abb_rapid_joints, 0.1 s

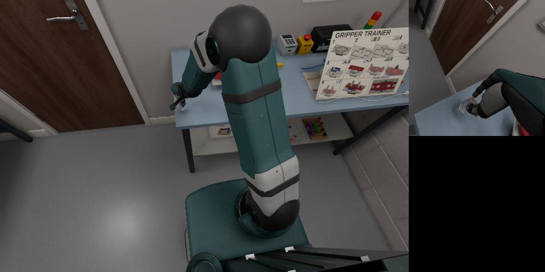R joints -18 33 117 -10 -7, 576 182 70, 7 -5 -100, 92 40 4, 9, tips 15 29 124, 16 63 126, 6 43 74. Torso joints 597. Base. Camera 5 163 751, 48 -8 -87, -15 -99 0
MoveAbsJ [-18.3,33.3,117.0,-9.7,-6.7], vmax, fine, tool0;
g_MoveTo 9.4;
Set_thumb [15.2,28.8,124.4];
Set_index [15.7,63.0,125.9];
Set_middle [6.1,43.4,74.3];
Set_torso [596.9];
Set_base [0.0,0.0,0.0];

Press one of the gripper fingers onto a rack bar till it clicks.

MoveAbsJ [-18.3,33.9,117.0,-10.5,-6.7], vmax, fine, tool0;
g_MoveTo 3.0;
Set_thumb [15.2,32.8,124.4];
Set_index [15.7,56.5,125.4];
Set_middle [6.0,43.4,74.4];
